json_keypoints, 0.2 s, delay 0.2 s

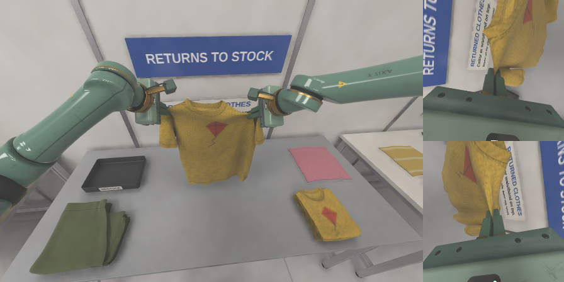R 553 -173 521, 67 30 -68, 71 0 70, 4. L 552 109 548, 68 -26 -68, -71 0 -71, 2. Base. Head -4 42. Camera 99 -6 820, 74 -5 -67, -7 -100 0
{"right": {"points": [472.6, -209.1, 602.0, 544.6, -172.9, 512.4, 561.4, -172.9, 529.0]}, "left": {"points": [470.0, 140.4, 630.1, 544.2, 108.9, 540.5, 560.0, 108.9, 556.4]}, "base": [0.0, 0.0, 0.000], "head": [-0.070, 0.735]}

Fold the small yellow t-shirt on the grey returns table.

{"right": {"points": [472.3, -209.4, 602.2, 545.4, -173.2, 513.5, 560.5, -173.2, 528.5]}, "left": {"points": [469.7, 140.5, 630.2, 544.8, 109.1, 541.5, 558.9, 109.1, 555.7]}, "head": [-0.069, 0.735]}
